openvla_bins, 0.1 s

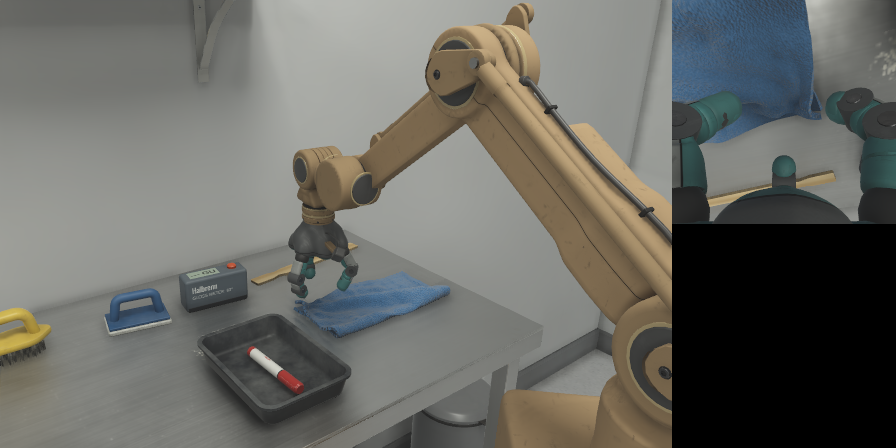R -34 104 1127, -2 93 36, -99 -6 12, 70, tips 0 -46 120, 39 23 120, -39 23 120. Camera 568, 1 -93 -36

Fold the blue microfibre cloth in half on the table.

130 121 126 128 128 128 135 128 128 128 128 128 128 128 128 128
